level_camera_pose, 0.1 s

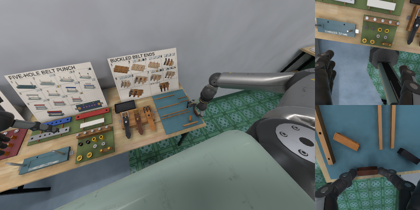R 293 675 421, -1 100 3, -28 -3 96, 42, tips 0 -31 145, 23 103 129, 0 29 147, -23 103 129. L -443 356 121, 0 100 0, 93 0 37, 126, tips 0 76 145, 23 -74 147, 0 -74 147, -23 -74 147. Base. Head -22 54. Camera 703, 0 81 59, 100 0 0
R573669355499600503472497596042t500500500i500500500m500500500r500500500 L389589280500600500593500537126t500500500i500500500m500500500r500500500 B500500500 E500500

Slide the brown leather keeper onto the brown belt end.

R573669355499600503472497596025t500503500i500497503m500496499r500497502 E501500
